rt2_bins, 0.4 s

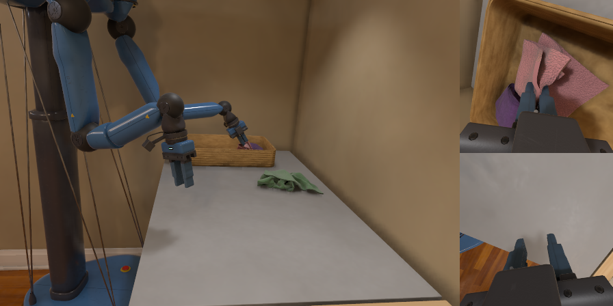R 436 -329 952, 20 -6 -98, 75 -63 19, 34. L 648 389 886, 56 6 -83, -78 -29 -55, 9. Base. Camera 564 -1198 1306, 0 96 -28, 100 2 6

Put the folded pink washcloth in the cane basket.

0 128 128 128 128 128 128 164 110 136 104 144 130 65 241 128 128 128
